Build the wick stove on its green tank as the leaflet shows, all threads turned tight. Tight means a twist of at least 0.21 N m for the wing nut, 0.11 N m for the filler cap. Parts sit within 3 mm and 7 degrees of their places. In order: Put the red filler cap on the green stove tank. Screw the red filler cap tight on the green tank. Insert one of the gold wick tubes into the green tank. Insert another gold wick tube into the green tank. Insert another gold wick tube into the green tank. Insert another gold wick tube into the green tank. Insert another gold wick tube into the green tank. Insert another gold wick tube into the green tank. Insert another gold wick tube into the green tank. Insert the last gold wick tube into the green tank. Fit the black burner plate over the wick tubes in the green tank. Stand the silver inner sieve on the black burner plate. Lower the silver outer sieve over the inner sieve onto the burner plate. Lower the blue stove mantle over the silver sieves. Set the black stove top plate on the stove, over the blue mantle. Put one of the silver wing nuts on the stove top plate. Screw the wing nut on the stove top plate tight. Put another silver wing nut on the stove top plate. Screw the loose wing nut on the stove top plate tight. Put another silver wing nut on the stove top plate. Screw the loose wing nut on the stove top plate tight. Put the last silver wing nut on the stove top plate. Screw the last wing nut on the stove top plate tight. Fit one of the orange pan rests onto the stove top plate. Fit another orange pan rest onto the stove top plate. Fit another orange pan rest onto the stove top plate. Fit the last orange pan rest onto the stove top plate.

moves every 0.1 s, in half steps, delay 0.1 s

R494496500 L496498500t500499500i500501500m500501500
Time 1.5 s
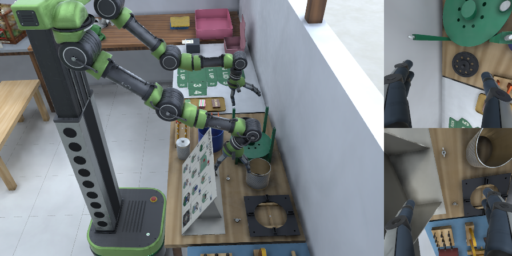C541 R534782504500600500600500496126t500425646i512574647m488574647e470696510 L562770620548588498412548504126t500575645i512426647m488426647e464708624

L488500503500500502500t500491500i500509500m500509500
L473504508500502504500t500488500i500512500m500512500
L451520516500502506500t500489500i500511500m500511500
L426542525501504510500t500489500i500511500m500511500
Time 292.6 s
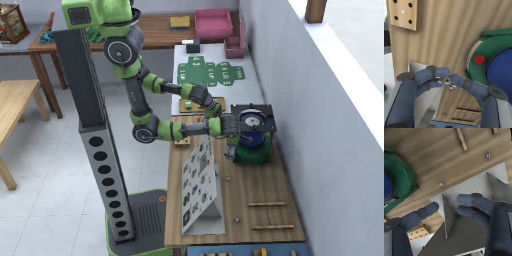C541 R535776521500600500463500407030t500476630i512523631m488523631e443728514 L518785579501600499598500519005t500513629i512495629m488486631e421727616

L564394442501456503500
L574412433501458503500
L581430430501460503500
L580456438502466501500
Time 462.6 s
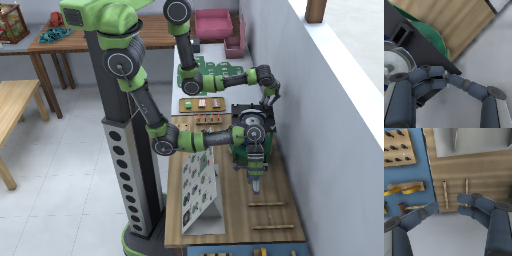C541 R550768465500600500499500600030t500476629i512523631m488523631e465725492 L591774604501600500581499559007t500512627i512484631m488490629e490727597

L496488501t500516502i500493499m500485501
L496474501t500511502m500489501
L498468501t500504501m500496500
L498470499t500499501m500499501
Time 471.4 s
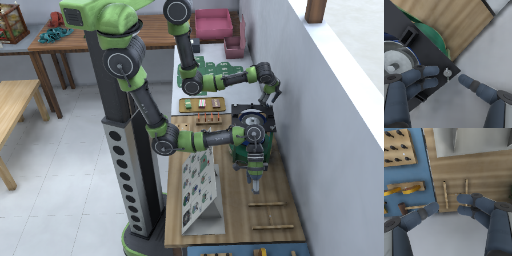C541 R550768466500600500499500600030t500476629i512523631m488523631e465725492 L591769604500600500581500559032t500526629i512477631m488476630e491727597

hold
hold
L498498501
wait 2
L494482500
L488466501
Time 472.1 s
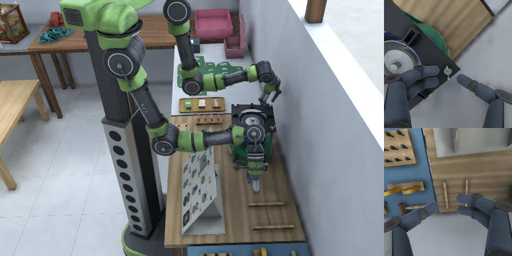C541 R550768465500600500499500600030t500476629i512523631m488523631e465725492 L591768604500600500581500559030t500524629i512477631m488477630e491727597

L478450504
L472444505
L474450505
L480462503
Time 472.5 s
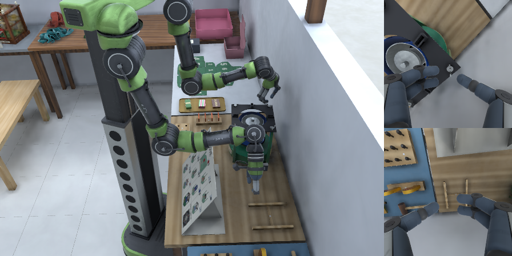C541 R550768465500600500499500600030t500476629i512523631m488523631e465725492 L587760604500600500581500559030t500524629i512477631m488477630e489728597

L488478501
hold
hold
hold
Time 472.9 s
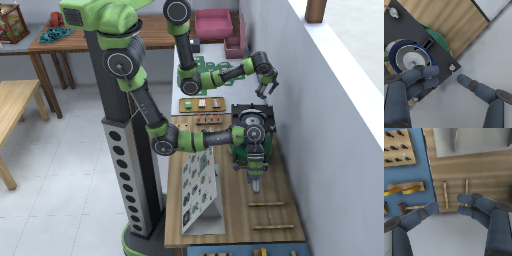C541 R550768465500600500499500600030t500476629i512523631m488523631e465725492 L586756604500600500581500559030t500524629i512477631m488477630e489728597

B500500501
B502502509
B505506523
B508510540
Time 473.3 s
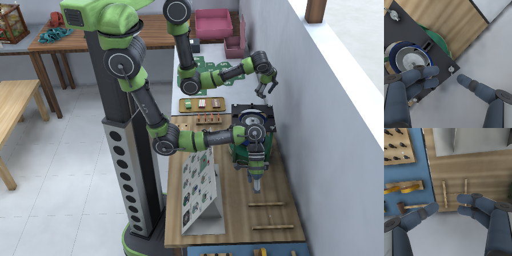C541 R554768469500600500496500600030t500476629i512523631m488523631e468725493 L585756609500600500579500561030t500524629i512477631m488477630e489728599

B510513553
B512516562
B513517567
L496498502 B513517567
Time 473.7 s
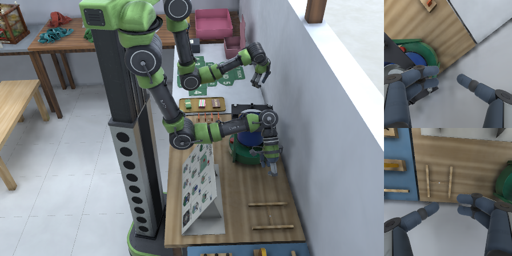C541 R575768496500600500478500598030t500476629i512523631m488523631e485724504 L580757639500600500567500574030t500524629i512477631m488477630e487728612

B511516563
B509514553
B507510540
B505505525
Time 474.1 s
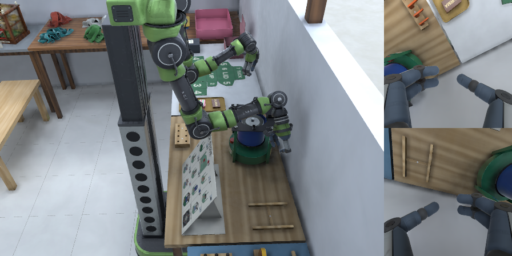C541 R587768521500600500464500593030t500476629i512523631m488523631e496725514 L571757663500600500555500583030t500524629i512477631m488477630e483728621

hold
hold
hold
hold
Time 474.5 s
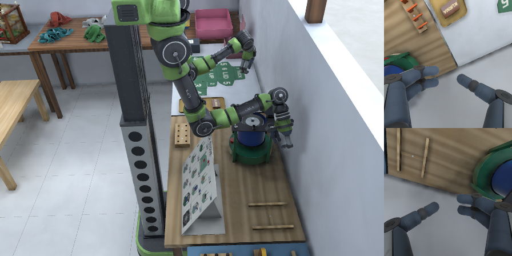C541 R589768525500600500461500592030t500476629i512523631m488523631e500725517 L569756667500600500553500585030t500524629i512477631m488477630e482728623

hold
hold
L507500481500504500500
L515502452500510500500
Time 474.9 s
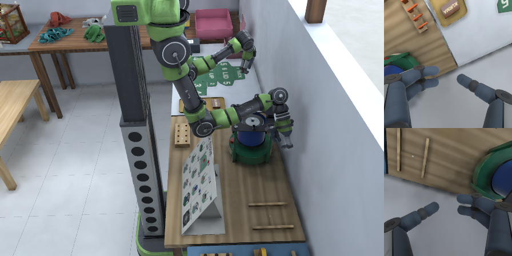C541 R589768525500600500461500592030t500476629i512523631m488523631e500725517 L569757666500600500553500585030t500524629i512477631m488477630e482728623

L526508417500516500500
L533516392500522500500
L539522376500524500500
L542524371498526500500
